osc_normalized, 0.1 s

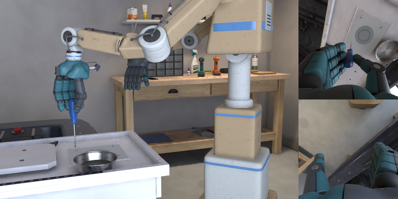R 662 -242 187, 0 0 -100, 0 100 0, 156, tips 0 -96 181, 43 93 184, 14 93 184, -14 93 184, -43 93 184. L 541 506 191, 7 0 -100, -92 38 -7, 20, tips 0 27 180, 43 -18 183, 14 -18 183, -14 -18 183, -43 -18 183. Camera -326 1503 415, 46 -87 -16, -88 -47 -2

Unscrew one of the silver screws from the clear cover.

[0.000, 0.000, 0.000, 0.000, 0.000, 0.000, -1.00, 0.000, 0.000, 0.000, 0.000, 0.000, 0.000, 0.000, 0.000, 0.000, 0.000, 0.000, 0.000, 0.000, 0.000, 0.000, -0.010, -0.004, -0.008, -0.006, -0.004, -0.330, 0.93, 0.000, 0.000, 0.000, 0.000, 0.000, 0.000, 0.000, 0.000, 0.000, 0.000, 0.000, 0.000, 0.000, 0.000, 0.000]
